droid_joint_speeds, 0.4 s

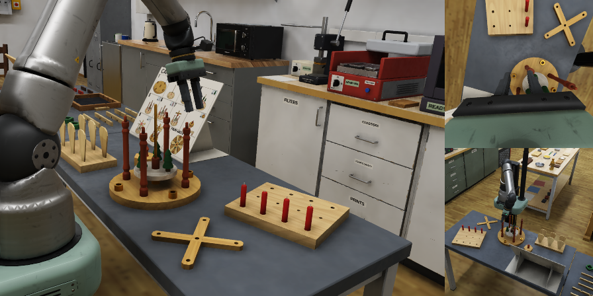R joints -27 28 9 90 -23 69 114, 520 238 248, 11 -28 -95, -94 -35 -1, 36. Torso joints 502. Base. Camera -87 -685 494, 58 75 -31, 80 -60 5

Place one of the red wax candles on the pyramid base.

[0.33, 0.02, -0.08, 0.32, 0.02, -0.37, 0.10, 0.67, -0.001, 0.000, 0.000, 0.000]
